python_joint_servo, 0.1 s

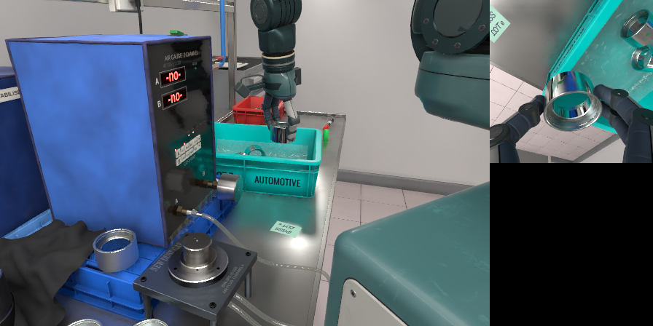R joints 4 0 42 93 -15 39 10, 591 -74 987, 10 -17 -98, 99 -4 11, 45, tips 0 -30 122, 10 28 123, -10 30 123. Torso joints 777. Camera 49 287 1187, 82 -42 -39, -45 -89 0
arm.servo_j([0.071, -0.001, 0.735, 1.624, -0.265, 0.682, 0.173])
arm.gripper.move(0.045)
arm.move_thumb(0.000, -0.030, 0.122)
arm.move_index(0.010, 0.028, 0.123)
arm.move_middle(-0.010, 0.030, 0.123)
torso.move(0.777)

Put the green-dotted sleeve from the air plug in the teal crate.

arm.servo_j([0.097, 0.020, 0.961, 1.295, -0.254, 0.779, 0.170])
arm.gripper.move(0.030)
arm.move_thumb(0.000, 0.000, 0.112)
arm.move_index(0.010, 0.007, 0.117)
arm.move_middle(-0.010, 0.005, 0.116)
